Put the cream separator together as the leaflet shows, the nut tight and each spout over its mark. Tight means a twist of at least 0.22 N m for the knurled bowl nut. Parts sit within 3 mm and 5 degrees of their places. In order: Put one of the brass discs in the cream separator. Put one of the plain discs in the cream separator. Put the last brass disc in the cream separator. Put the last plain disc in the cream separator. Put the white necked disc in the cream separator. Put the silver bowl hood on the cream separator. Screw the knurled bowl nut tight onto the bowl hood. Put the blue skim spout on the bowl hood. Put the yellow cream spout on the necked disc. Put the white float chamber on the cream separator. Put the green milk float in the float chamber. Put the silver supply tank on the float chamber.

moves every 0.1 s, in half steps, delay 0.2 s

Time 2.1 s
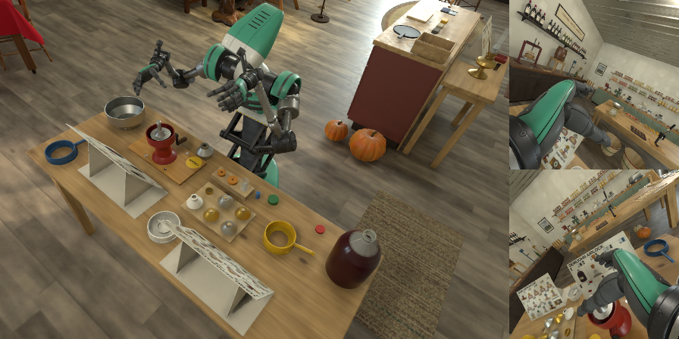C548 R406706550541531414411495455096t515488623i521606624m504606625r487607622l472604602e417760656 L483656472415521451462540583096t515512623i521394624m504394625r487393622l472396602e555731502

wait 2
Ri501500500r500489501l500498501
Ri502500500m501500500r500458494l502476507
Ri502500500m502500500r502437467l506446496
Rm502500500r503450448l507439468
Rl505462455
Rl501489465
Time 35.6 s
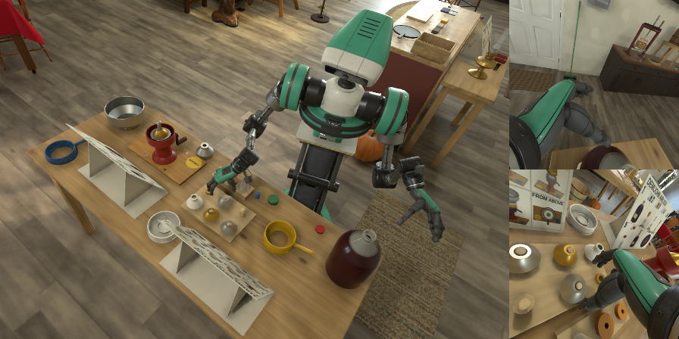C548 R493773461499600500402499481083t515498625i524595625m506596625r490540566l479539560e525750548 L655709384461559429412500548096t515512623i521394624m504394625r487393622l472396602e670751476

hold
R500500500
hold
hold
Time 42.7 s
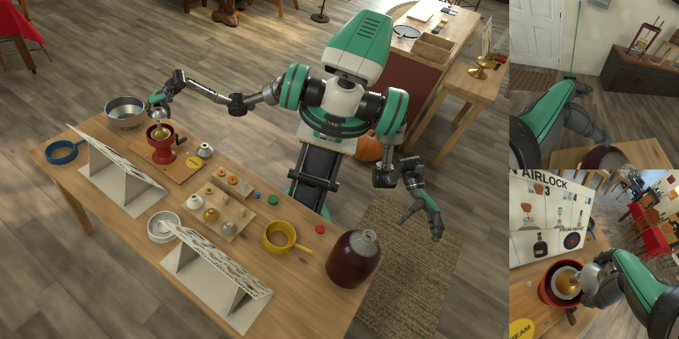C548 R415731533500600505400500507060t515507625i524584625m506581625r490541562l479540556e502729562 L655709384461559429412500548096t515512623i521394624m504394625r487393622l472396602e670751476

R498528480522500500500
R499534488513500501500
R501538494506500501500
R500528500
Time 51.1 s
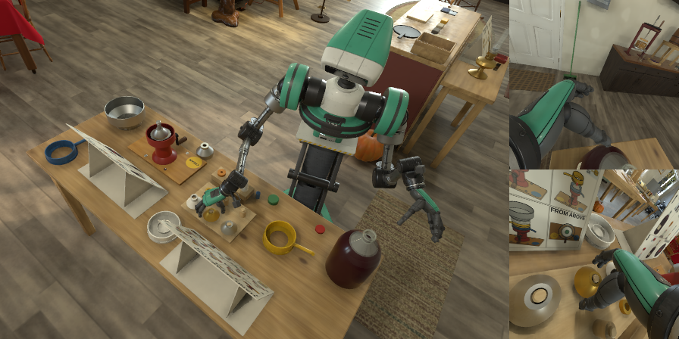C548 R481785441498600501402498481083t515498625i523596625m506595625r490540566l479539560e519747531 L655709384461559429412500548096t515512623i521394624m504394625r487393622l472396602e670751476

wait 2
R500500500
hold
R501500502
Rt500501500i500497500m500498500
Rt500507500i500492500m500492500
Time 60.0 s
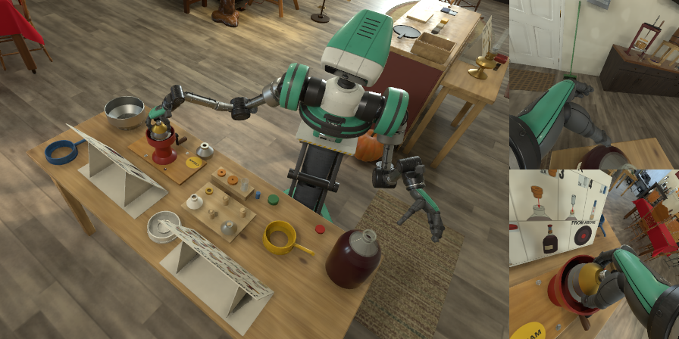C548 R414747528503600502400502506060t515507625i524584625m506580625r490541562l479540556e506734560 L655709384461559429412500548096t515512623i521394624m504394625r487393622l472396602e670751476

Rt500498500i500501500m500502500
R502500499t500498500i500502500m500503500
Rt500497500i500503500m500504500
Rt500494500i500507500m500507500r500500501l500500501
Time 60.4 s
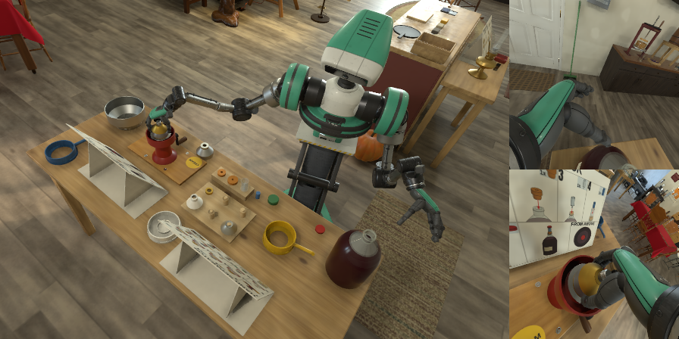C548 R414748528501600501400501506062t515506625i524585625m506581625r490541562l479540556e507735560 L655709384461559429412500548096t515512623i521394624m504394625r487393622l472396602e670751476

Rt500489500i500511500m500514500r500500502l500500502
Rt500489499i500509500m500515500
Rt500494500i500507500r500500502l500500502
Ri500504500m500505500
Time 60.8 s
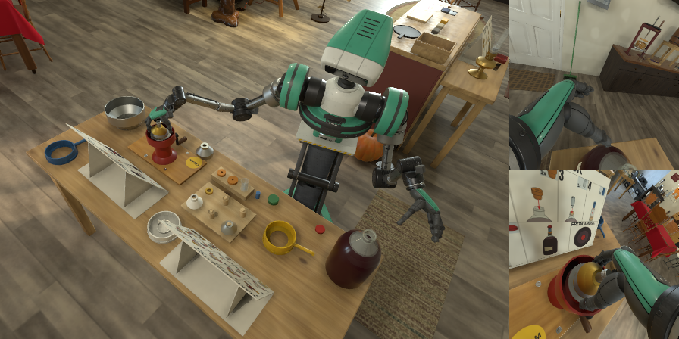C548 R414748527501600501400501506082t515497625i524595625m506592625r490541563l478540557e507735560 L655709384461559429412500548096t515512623i521394624m504394625r487393622l472396602e670751476

Rr500499501
Rr500499501
hold
Rl501499501
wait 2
R500474500
R500448500e483480504
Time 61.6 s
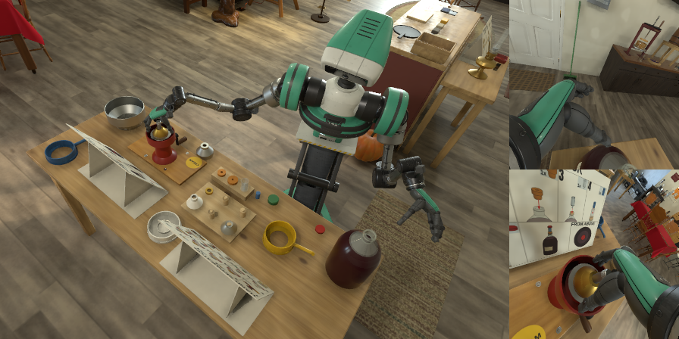C548 R414748527501600501400501506092t515493625i524600625m506600625r490540566l479539560e507735560 L655709384461559429412500548096t515512623i521394624m504394625r487393622l472396602e670751476

R500426500e475470503
R503426498t500501500i500497500m500496500e473470500
R514440475500498500500t500504500i500495500e478478493
R529466448500494497500
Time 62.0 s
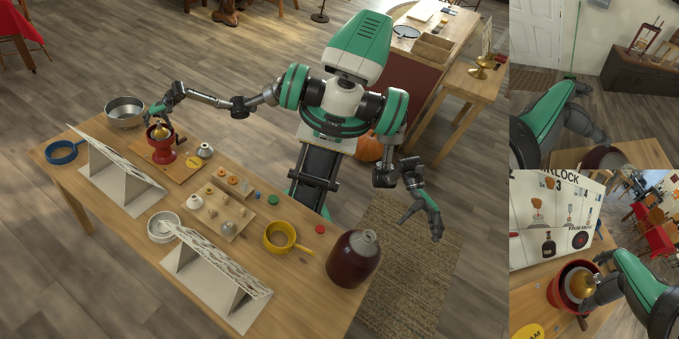C548 R414739527500600501400500506092t515493625i524600625m506600625r490540566l479539560e504732561 L655709384461559429412500548096t515512623i521394624m504394625r487393622l472396602e670751476

R542492424500492497500t500503500
R550514411502490496500t500502500i500498500m500497500r500500499l500501499
R558526408502490496500t500501500i500501500m500499501r500500501l500501500
R562530410500488497500t500502500i500499500m500498500r499500500l500500499
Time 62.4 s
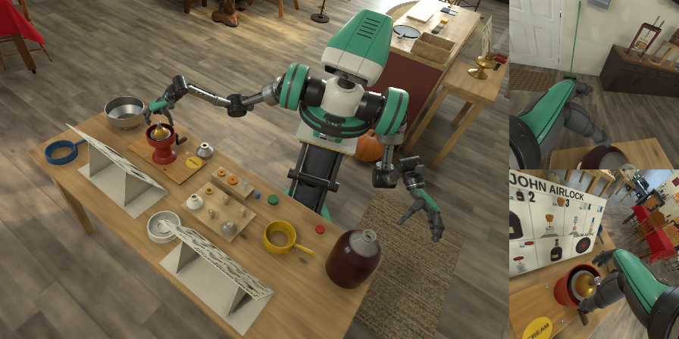C548 R419731518501600502400501503084t515497625i524595625m506596625r490540566l479539560e501729558 L655709384461559429412500548096t515512623i521394624m504394625r487393622l472396602e670751476

R565534415499488498500t500500499i500501500m500501500r500500501l500500501
R568534416499488498500t500499500
R569534417499488498500t500499500
R570536419499486498500e514516485
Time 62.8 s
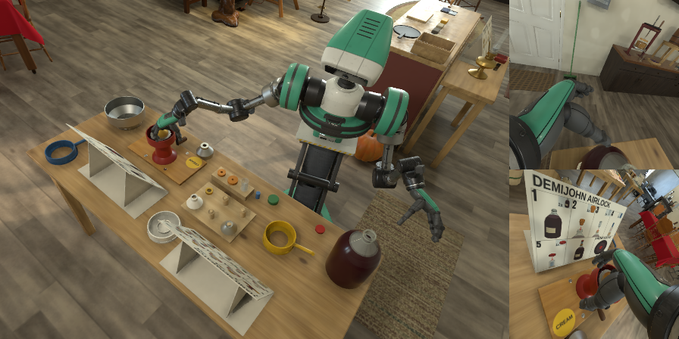C548 R432737500502600503400503495080t515499625i524595625m506594625r490540566l479539559e503733554 L655709384461559429412500548096t515512623i521394624m504394625r487393622l472396602e670751476

R571538421497486500500
R571538423498488501500
R573538422498488501500
R573538422497488500500
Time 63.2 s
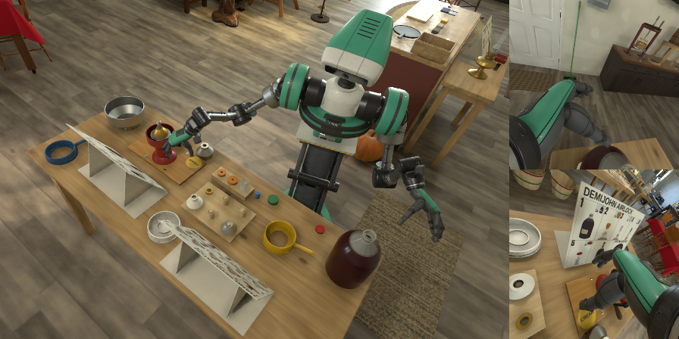C548 R446745483502600503401503486082t515498625i524596625m506595625r490540566l479539560e506736551 L655709384461559429412500548096t515512623i521394624m504394625r487393622l472396602e670751476

R573540422497486500500
R574540424497486500500
R574538424498486501500
R572538425498488501500
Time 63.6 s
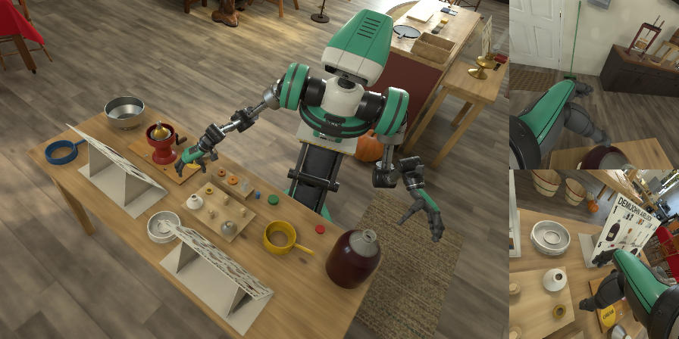C548 R461753467501600502403502478082t515498625i524596625m506595625r490540566l479539560e510740545 L655709384461559429412500548096t515512623i521394624m504394625r487393622l472396602e670751476

R572540425499488498500
R574540424497488500500e519512457
R573538422498488501500
R573538422498486501500
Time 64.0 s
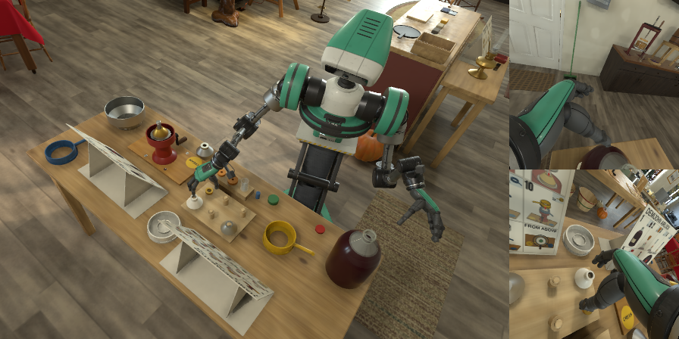C548 R475761452501600502405501469083t515498625i524596625m506595625r490540566l479539560e514744537 L655709384461559429412500548096t515512623i521394624m504394625r487393622l472396602e670751476

R572536425497486500500
R568536430497488500500
R556530444498490501500
R540522460
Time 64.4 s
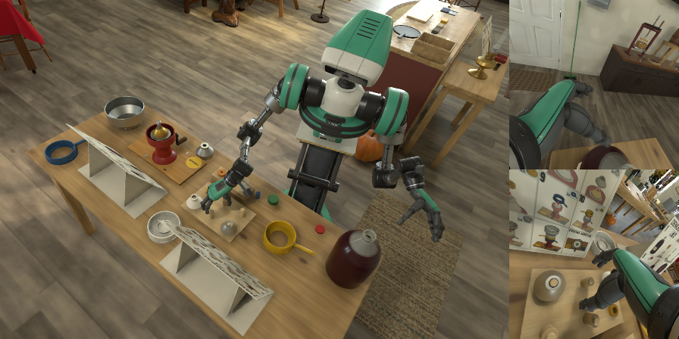C548 R490769436500600501408501460083t515498625i524596625m506595625r490540566l479539560e519746527 L655709384461559429412500548096t515512623i521394624m504394625r487393622l472396602e670751476

R521510478498496501500
hold
hold
R501500502499500498500
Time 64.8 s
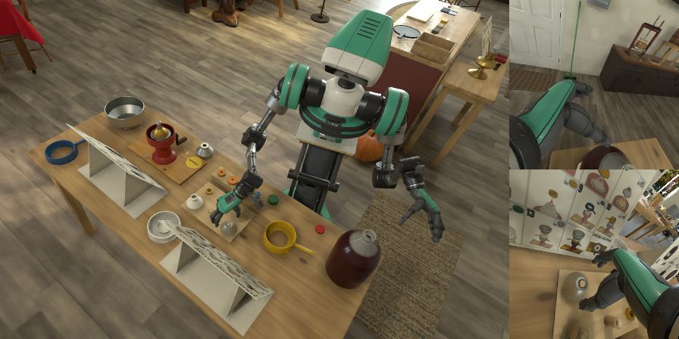C548 R499773427499600500410500456083t515498625i524596625m506595625r490540566l479539560e523747521 L655709384461559429412500548096t515512623i521394624m504394625r487393622l472396602e670751476

R500500500
hold
hold
hold
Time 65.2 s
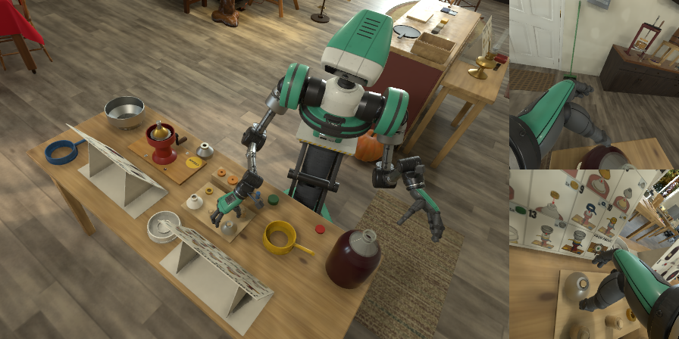C548 R499773426500600500410500456083t515498625i524596625m506595625r490540566l479539560e523747521 L655709384461559429412500548096t515512623i521394624m504394625r487393622l472396602e670751476

R506520501501500502500
R512540499
R513552498500500503500
R508550497500500503500
R504546499
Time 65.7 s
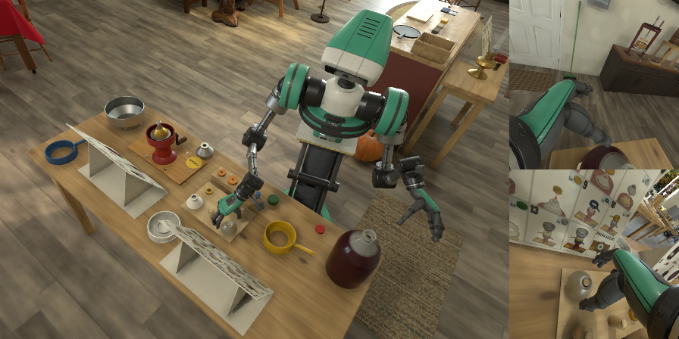C548 R500777426499600500410500455083t515498625i524596625m506595625r490540566l479539560e524747521 L655709384461559429412500548096t515512623i521394624m504394625r487393622l472396602e670751476

R500538500
R500524500
hold
hold
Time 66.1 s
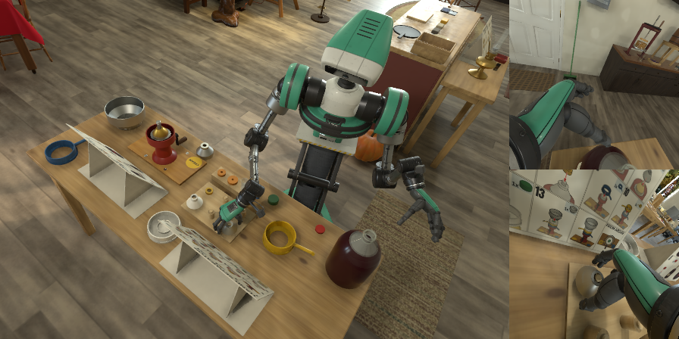C548 R501787426498600500410498455083t515498625i524596625m506595625r490540566l479539560e527749523 L655709384461559429412500548096t515512623i521394624m504394625r487393622l472396602e670751476

hold
R501500502
Rt500502500i500497500m500497500
R501500502t500507500i500492500m500491500
Rt500511500i500488500m500488500
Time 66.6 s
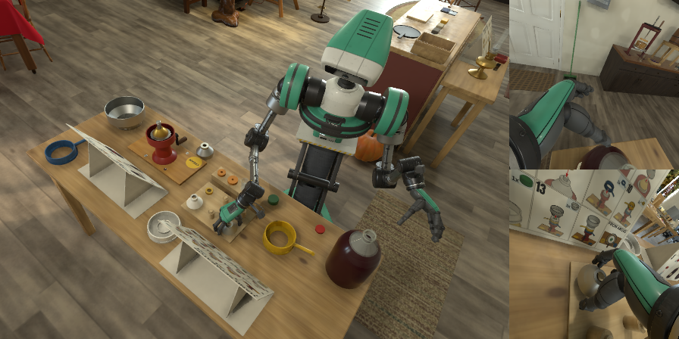C548 R501788426498600500410498455082t515498625i524595625m506595625r490540566l479539560e527749523 L655709384461559429412500548096t515512623i521394624m504394625r487393622l472396602e670751476

Rt500511500i500488500m500488500
Rt500506500i500495500m500495500
Rt500499500i499500500m500499500
Rt501501500i499500500r500500498l500500498
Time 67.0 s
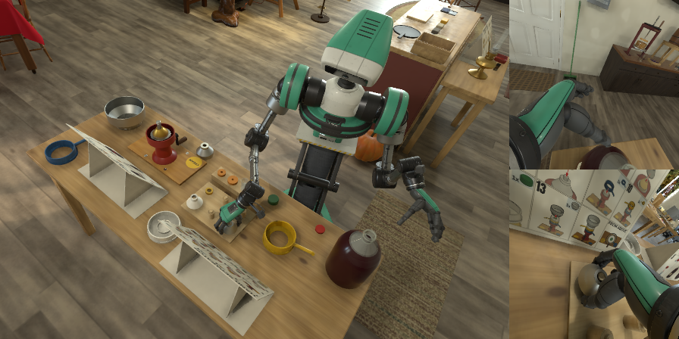C548 R501788426498600500410498455061t515507625i524584625m506582625r490540566l479539560e527749523 L655709384461559429412500548096t515512623i521394624m504394625r487393622l472396602e670751476

Ri500499500r500500497
Rt500503500i500498500m500499500l500500497
Ri500497500m500498500r500501498
Rr500501498
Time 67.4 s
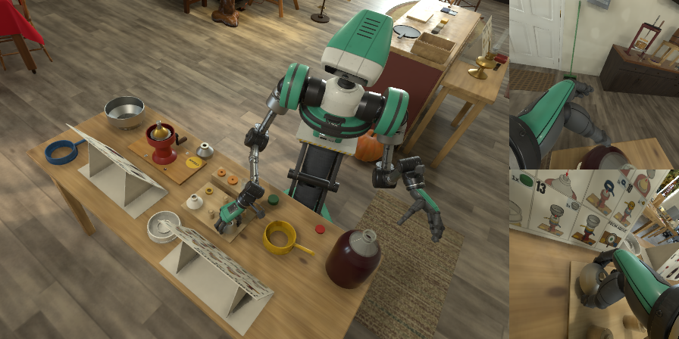C548 R501788426498600500410498455061t515508625i524585625m506582625r490540564l479539558e527749523 L655709384461559429412500548096t515512623i521394624m504394625r487393622l472396602e670751476

Rt500503500i500497500l500500499
Rm500499500
R500498500
R500492500t501504500m500499500
R500484500
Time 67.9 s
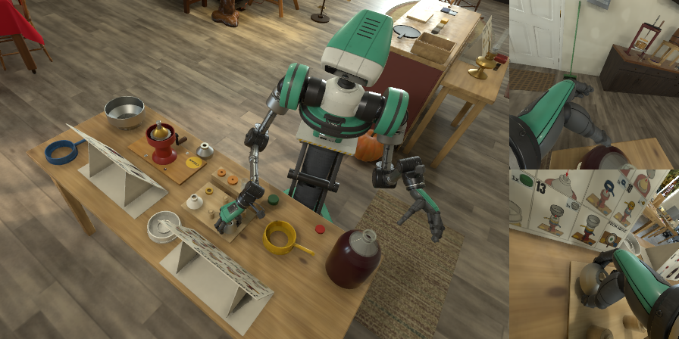C548 R501788426498600500410498455059t515508625i524584625m506581625r490541562l478539556e527749523 L655709384461559429412500548096t515512623i521394624m504394625r487393622l472396602e670751476

R501472502e489494498
R501460502
R500450500
R497442500
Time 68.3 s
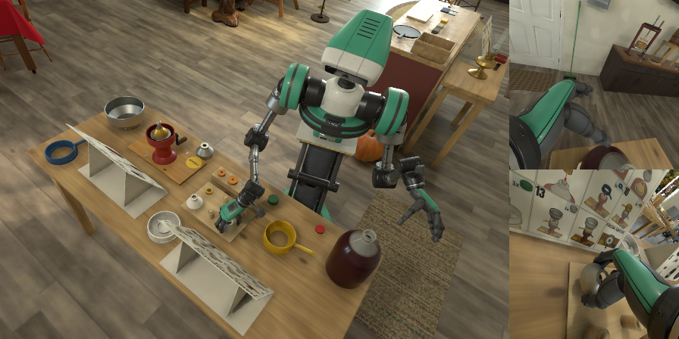C548 R501785426498600500410498456058t515508624i524584625m506580625r490541562l478539556e526749523 L655709384461559429412500548096t515512623i521394624m504394625r487393622l472396602e670751476

R484434501500502500500
R468428503500504500500
R447424505500504500500
R434420507502506499500
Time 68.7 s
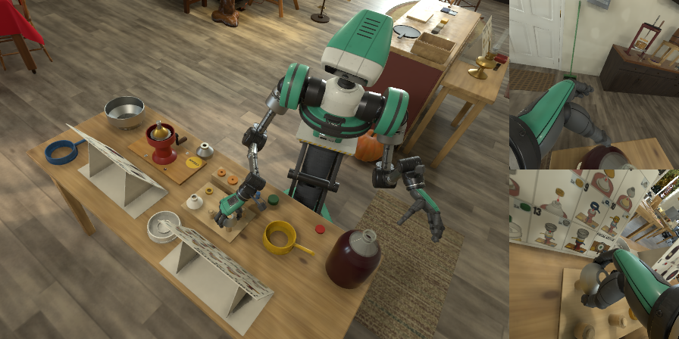C548 R499772426498600500410498456058t515508624i524584625m506580625r490541562l478539556e523746520 L655709384461559429412500548096t515512623i521394624m504394625r487393622l472396602e670751476

R427418507502506499500
R427418507500508500500
R427420507500508500500
R434424507499506498500
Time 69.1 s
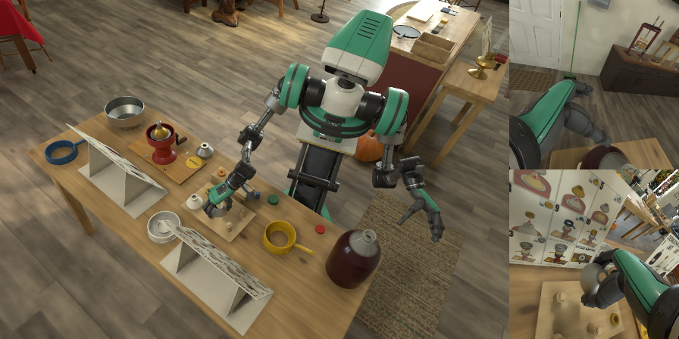C548 R488758427499600500409499459058t515508624i524584625m506580625r490541562l478539556e518742517 L655709384461559429412500548096t515512623i521394624m504394625r487393622l472396602e670751476

R446436506500504500500e470464485
R460454506500504500500
R478474503
R493490500
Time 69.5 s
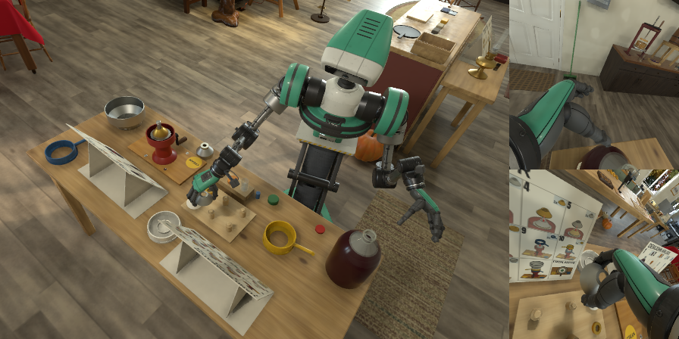C548 R475743429499600500407499463058t515508624i524584625m506580625r490541562l478539556e512735513 L655709384461559429412500548096t515512623i521394624m504394625r487393622l472396602e670751476

hold
hold
B498499497
B491494488
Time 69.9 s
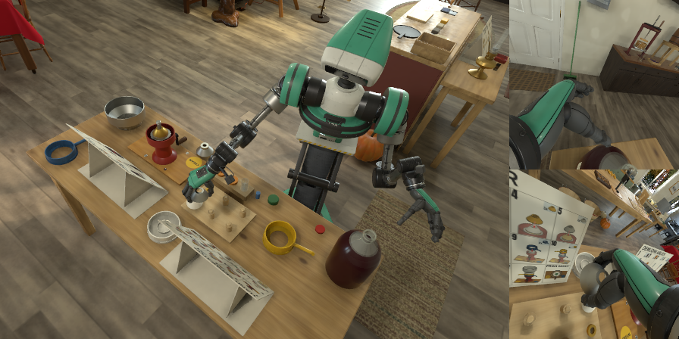C548 R472740429499600500407499464058t515508624i524584625m506580625r490541562l478539556e510732512 L655709384461559429412500548096t515512623i521394624m504394625r487393622l472396602e670751476

B481488475
B471482463
B463478454
B458474447
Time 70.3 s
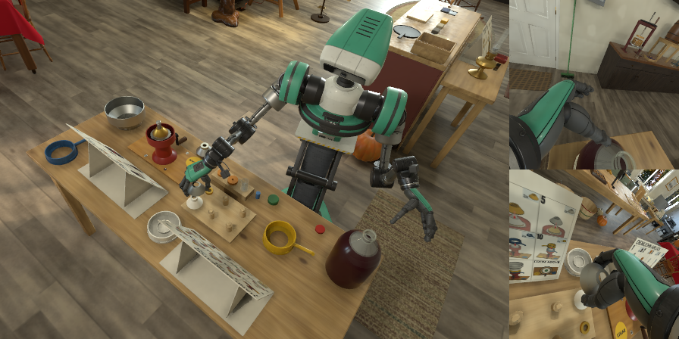C548 R466740440499600501405499469058t515508624i524584625m506580625r490541562l478539556e509732519 L647710387458559431415499552096t515512623i521394624m504394625r487393622l472396602e668751478

B456473443
B456474443
B459476447
B465479455
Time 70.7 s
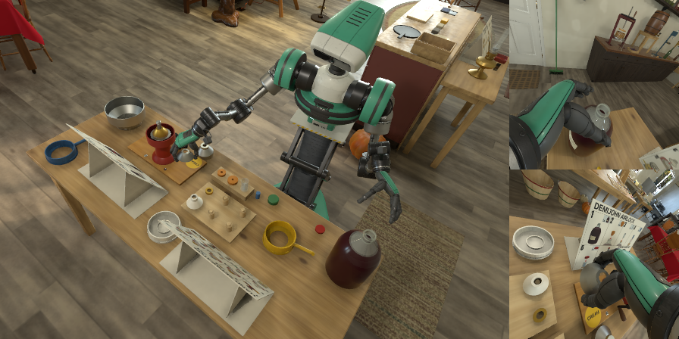C548 R450740485499600500401499484058t515508624i524584625m506580625r490541562l478539556e504732553 L621709404448559438423500564096t515512623i521394624m504394625r487393622l472396602e656751490

B473483466
B483489478
hold
hold
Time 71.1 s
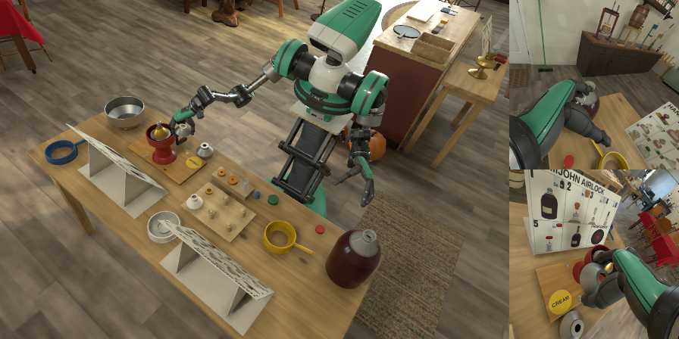C548 R443739520499600500400499495058t515508624i524584625m506580625r490541562l478539556e505733583 L603708420441559444431500573096t515512623i521394624m504394625r487393622l472396602e647751501

hold
hold
hold
hold
